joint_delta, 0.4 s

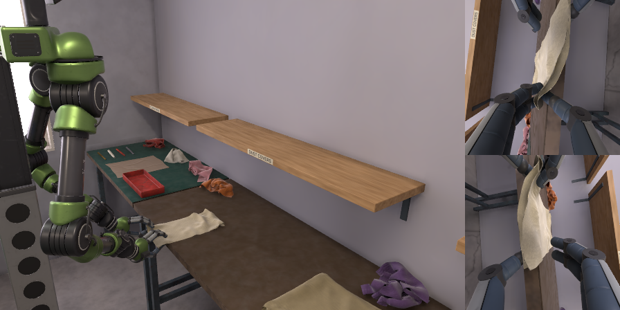R joints -52 -32 93 -43 -28 65, 347 -56 793, 93 34 -13, 14 -1 99, 25, tips 0 -21 146, 12 21 147, -12 21 147. L joints -48 -33 93 -41 -26 61, 347 67 794, 93 -34 -13, -14 0 -99, 0, tips 0 6 147, 12 -7 148, -12 -7 148. Torso joints 688. Base. Camera -125 -1279 1607, 52 78 -33, 83 -56 0

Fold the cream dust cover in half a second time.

R500500500500500500485t500508500i500492500m500492500 L500500500500500500501t500484492i500513494m500511495
